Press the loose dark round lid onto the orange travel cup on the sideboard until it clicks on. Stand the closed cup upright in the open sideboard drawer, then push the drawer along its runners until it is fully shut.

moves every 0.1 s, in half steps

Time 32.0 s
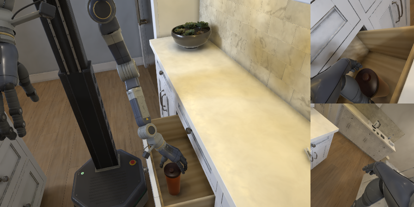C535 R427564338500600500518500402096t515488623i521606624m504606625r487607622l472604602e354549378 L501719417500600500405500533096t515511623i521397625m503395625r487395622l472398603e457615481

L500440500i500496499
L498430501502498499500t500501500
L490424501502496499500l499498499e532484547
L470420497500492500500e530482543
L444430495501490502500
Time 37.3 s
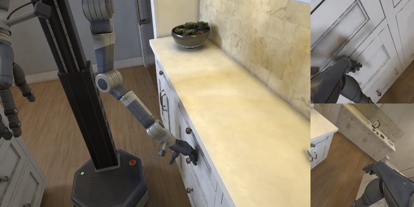C535 R425564338501600500518500402096t515488623i521606624m504606625r487607622l472604602e353549378 L514714420501600500400501508096t515512623i521395625m505399627r488399622l472399603e439616461

Lm498489497
Lm498487496r498489497
Lm498486495r498487496
L519500508m498484494r498485496l499493496
L506498506m497483494r498484495l499492495
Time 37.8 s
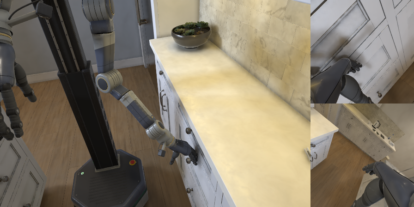C535 R426564338500600500518500402096t515488623i521606624m504606625r487607622l472604602e354549379 L515714420502600500400502508096t515512623i521395625m505399627r488398623l473399604e439616462

L485494500m497481493r498483495l499491494
L458486494m497483494r497485494
L429480489l499497498
R495498504 L414480486m500501501r500503501l499500500
R492498501 L413482484m501510504r502509504l500501501
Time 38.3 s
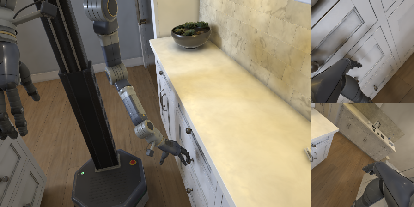C535 R428564339500600500518500402096t515488623i521606624m504606625r487607622l472604602e354549378 L500710418501600500400501508096t515513623i521395625m502383622r486385618l472396602e443617479

L431488486m502511504r502510504
R496500499 L453494492m501508503
L476496497m501504501
R503498503 L494498502
R502498506
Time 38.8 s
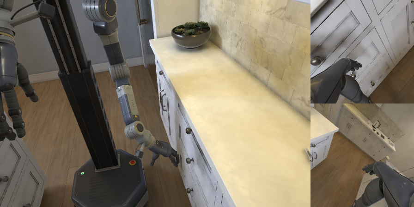C535 R427564338500600500518500402096t515488623i521606624m504606625r487607622l472604602e354549378 L492709416500600500400500508096t515512623i521395625m504394625r488393621l472396602e447616483

hold
L498498501
hold
hold
hold
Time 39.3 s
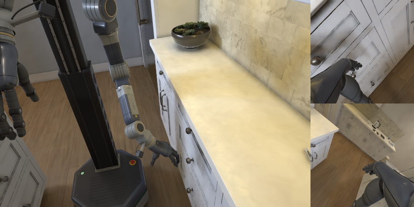C535 R427564338500600500518500402096t515488623i521606624m504606625r487607622l472604602e354549378 L492709416500600500400500508096t515512623i521395625m504394625r488393621l472396602e447616483

hold
hold
hold
hold
hold
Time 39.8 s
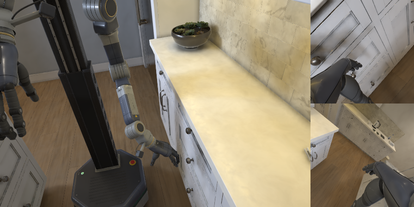C535 R427564338500600500518500402096t515488623i521606624m504606625r487607622l472604602e354549378 L492709416500600500400500508096t515512623i521395625m504394625r488393621l472396602e447616483

done
